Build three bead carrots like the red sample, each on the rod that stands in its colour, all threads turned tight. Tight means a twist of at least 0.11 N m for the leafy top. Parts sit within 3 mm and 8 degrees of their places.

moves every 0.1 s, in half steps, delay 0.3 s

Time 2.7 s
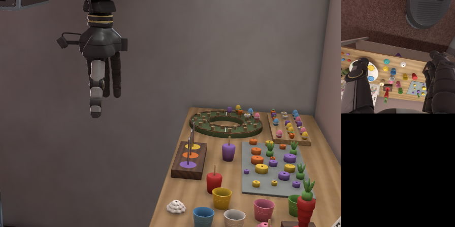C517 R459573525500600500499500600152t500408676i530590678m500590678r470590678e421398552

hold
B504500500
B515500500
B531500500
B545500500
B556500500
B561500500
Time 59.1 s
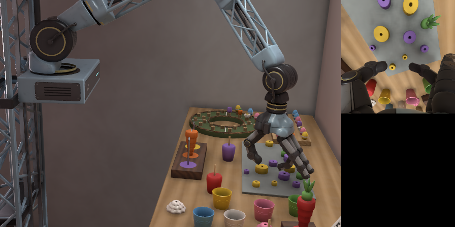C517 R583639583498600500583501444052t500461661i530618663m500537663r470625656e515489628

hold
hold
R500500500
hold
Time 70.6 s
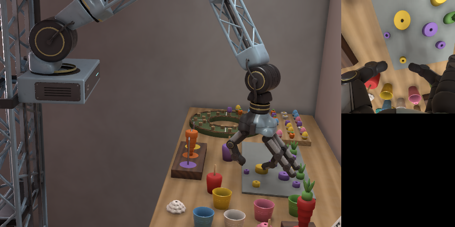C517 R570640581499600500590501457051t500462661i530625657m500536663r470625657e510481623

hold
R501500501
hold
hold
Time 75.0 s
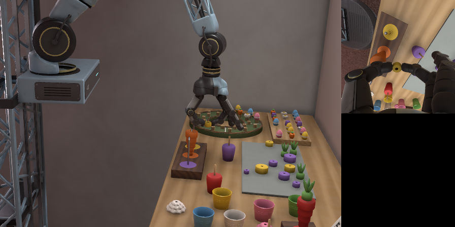C517 R535622632501600500597499523018t500475658i530595676m500517660r470606671e480451642

R483502523
R494504511500496500500
hold
hold
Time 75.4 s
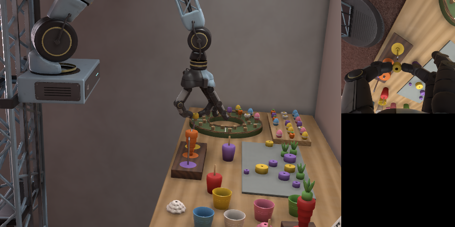C517 R526620645500600500592500539018t500475658i530595676m500517660r470606671e473448647

hold
hold
hold
R500504500
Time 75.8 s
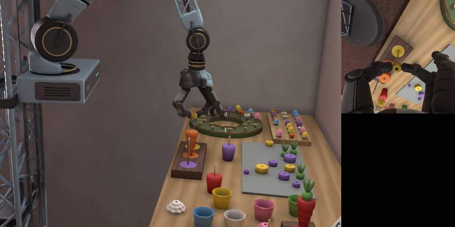C517 R525620647500600500591500541018t500475658i530595676m500517660r470606671e473448648

R501510501
R503520503
R501530501
R500548500
R501564499
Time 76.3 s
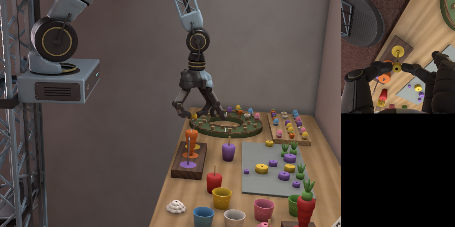C517 R525621647500600500591500541018t500475658i530595676m500517660r470606671e474448648

R500578500
R500580500
R497564500
R499542499
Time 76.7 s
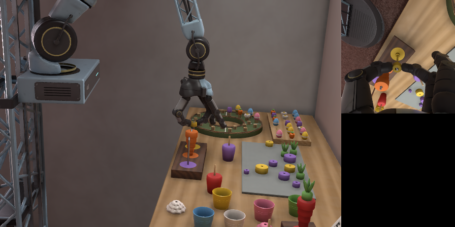C517 R526630647500600500591500541018t500475658i530595676m500517660r470606671e482454649

R500518500
R500506500
hold
hold
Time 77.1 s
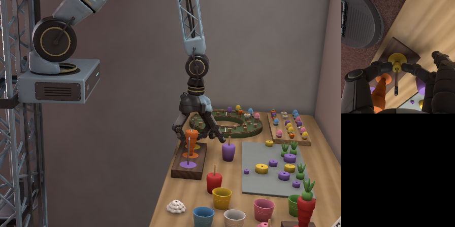C517 R526643647500600500591501541018t500475658i530595676m500517660r470606671e493463648

Rt500503498m500494497r500501499
R500500500t500501499m500498499
R500502500t500499500m500501500r500501500
Rr500502499
R500498500t500499500m500501500
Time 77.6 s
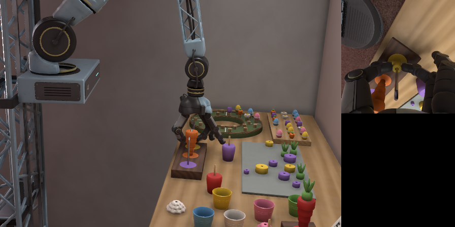C517 R526645647500600500591500541018t500475658i530595676m500517660r470606672e494464648

R500490500t500499500
R500476500t500496500m500503500
R500458500t500492501i500510495m500509499r500506496
R503432500t500491500i500519489m500512499r500512491e444452510
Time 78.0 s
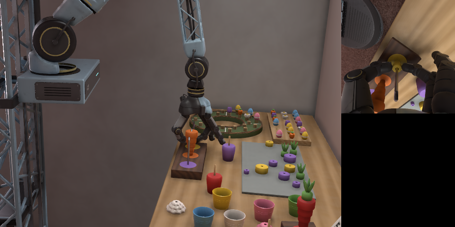C517 R526645647500600500591500541021t500474658i530595676m500519660r470606672e494464648

R504414502t500490503i500520488m500513500e429444511
R518408505500504500500t500490508i500519487m500512505r500506495e429448511
R536418510500508500500t500492508i500513491m500509507r500505496
R563444518499514501500t500496505i500508494r500505496
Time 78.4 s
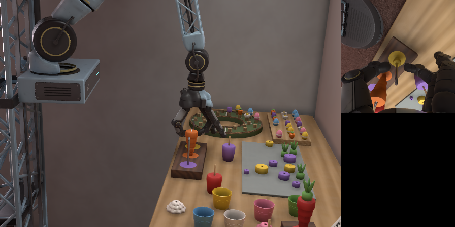C517 R526637647500600500591500541035t500468658i530603672m500526660r470611668e487458648

R584472526499518501500t500499500i500504497
R602502532500522503500t500501499r500505496
R612522533500526500500i500501499r500505496
R615534533500528500500r500505496
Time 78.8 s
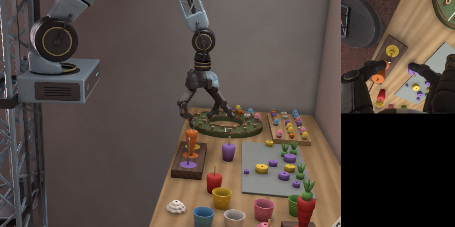C517 R533620649501600500593499536057t500458665i530623659m500539666r470614666e476450651

R616538535501528499500r500505496
R616540535500526497500r500505495e563578540
R616542532500526497500i500502498r500504496e560584542
R613544535500526497500r500504496
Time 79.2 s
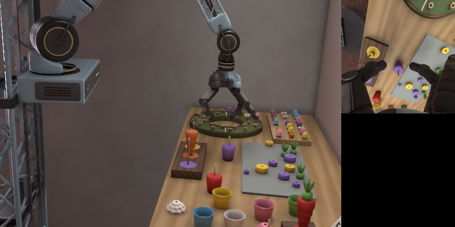C517 R554623656499600500598501519057t500459665i530624658m500539667r470619662e486461659

R613546532500528497500r500503497
R605544529500526497500
R592542527500522497500i500503497
R571534522503516497500r500503497
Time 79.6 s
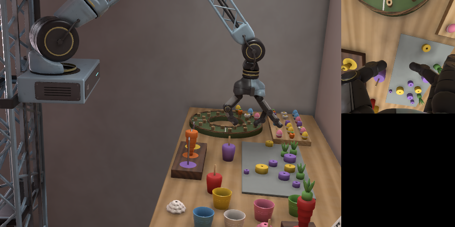C517 R578631663499600500600501500056t500459664i530623659m500539667r470620661e499478667

R550526514503512497500r500503497
R529514506500508497500r500503497
R514508503r500503497
hold
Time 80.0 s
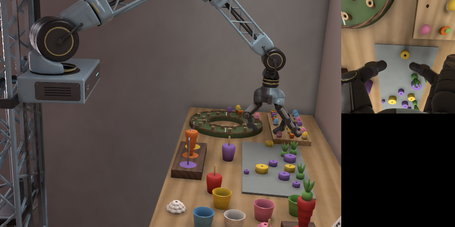C517 R597639668499600500599501484056t500459664i530623659m500539667r470619662e509495671

R501500499501500499500
hold
Rr500506495
hold
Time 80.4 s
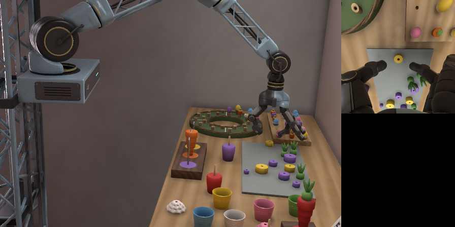C517 R601642669499600499598500481056t500459664i530622659m500539667r470616664e511500671

hold
R500512500t500504495i500502498m500496495r500507493
R501526501t500505494m500495494
R500540503m500495494
